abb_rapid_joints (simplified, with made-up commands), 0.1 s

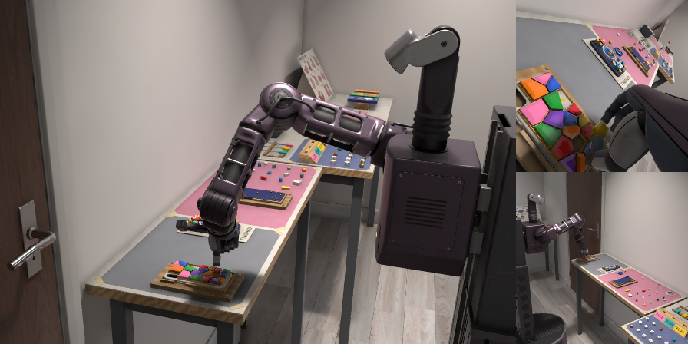R joints 111 -2 -135 93 100 -81 160, 471 -33 880, 0 0 -100, 23 -97 0, 10, tips 14 23 90, 15 54 91, 5 36 60, -8 34 53, -18 34 48. Torso joints 628. Base. Camera 96 1010 1500, 25 -91 -34, -96 -27 3
MoveAbsJ [110.6,-2.2,-134.8,93.2,99.6,-80.9,160.5], v10, fine, tool0;
g_MoveTo 9.9;
Set_thumb [14.2,22.6,90.0];
Set_index [14.6,54.1,91.4];
Set_middle [5.4,36.1,60.2];
Set_ring [-7.9,34.4,53.2];
Set_little [-17.7,33.5,48.4];
Set_torso [628.0];
Set_base [0.0,0.0,0.0];

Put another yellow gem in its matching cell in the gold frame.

MoveAbsJ [110.6,-2.1,-134.8,93.5,99.6,-80.8,160.6], v100, fine, tool0;
g_MoveTo 8.6;
Set_thumb [14.2,23.3,89.5];
Set_index [14.9,52.3,90.8];
Set_middle [5.3,36.1,60.6];
Set_ring [-7.9,34.5,53.1];
Set_little [-17.6,33.6,48.4];
Set_base [0.0,16.0,-0.1];
